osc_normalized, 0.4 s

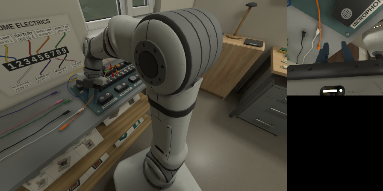R 402 205 876, -24 39 -89, -50 -83 -23, 30. Base. Camera -3 116 1245, 63 -29 -71, -42 -91 0

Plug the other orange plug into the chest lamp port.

[-0.057, 0.392, -0.035, 0.115, 0.483, -0.314, 0.45, 0.000, 0.000, 0.000]
